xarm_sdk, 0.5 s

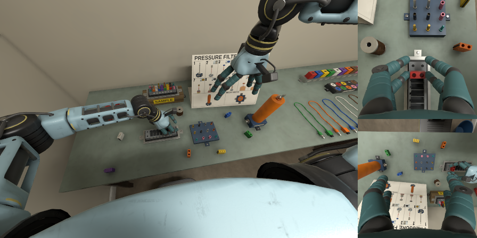R 372 -251 329, 0 0 -100, 0 100 0, 112, tips 19 -66 131, 19 66 131, -19 66 131, -19 -66 131. L 410 -36 74, -1 -48 -88, -100 2 0, 28, tips 19 22 131, 19 -22 131, -19 -24 131, -19 24 131. Base. Head -11 58. Camera 121 -14 617, 51 -10 -85, -19 -98 0
right.set_servo_cartesian([372.2, -251.1, 329.3, -180.0, -0.1, 180.0])
right.set_gripper_position(850)
right.move_thumb(18.6, -65.8, 131.2)
right.move_index(18.6, 65.7, 131.2)
right.move_middle(-18.6, 65.7, 131.2)
right.move_ring(-18.6, -65.7, 131.2)
left.set_servo_cartesian([410.0, -36.3, 73.9, -179.9, -28.9, -91.1])
left.set_gripper_position(214)
left.move_thumb(18.6, 22.2, 131.1)
left.move_index(18.6, -22.1, 131.0)
left.move_middle(-18.6, -23.8, 131.4)
left.move_ring(-18.6, 23.5, 131.5)
base.move(0.0, 0.0, 0.0)
head.move(-10.9, 58.2)

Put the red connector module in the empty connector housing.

right.set_servo_cartesian([372.2, -251.2, 329.3, -179.9, -0.1, 180.0])
left.set_servo_cartesian([410.2, -37.2, 64.1, -179.9, -28.9, -91.1])
left.set_gripper_position(215)
left.move_thumb(18.6, 21.9, 130.7)
left.move_index(18.6, -22.1, 130.7)
left.move_middle(-18.6, -3.0, 124.4)
left.move_ring(-18.6, 6.5, 125.4)
base.move(-0.2, -0.2, 0.0)
